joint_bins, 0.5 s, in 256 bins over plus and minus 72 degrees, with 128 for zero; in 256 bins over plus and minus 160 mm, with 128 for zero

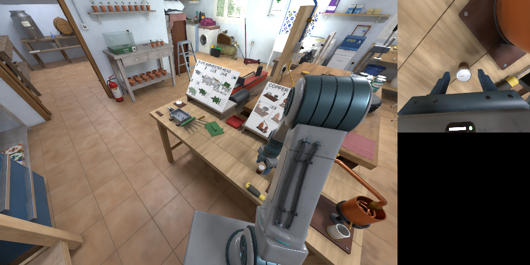R joints -2 24 -17 126 12 32 47, 447 -89 54, -1 0 -100, -95 -32 1, 64. Torso joints 455. Base. Camera 4 167 690, 70 15 -70, 21 -98 0

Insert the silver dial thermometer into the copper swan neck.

128 129 128 128 129 127 127 148 128 128 128 128
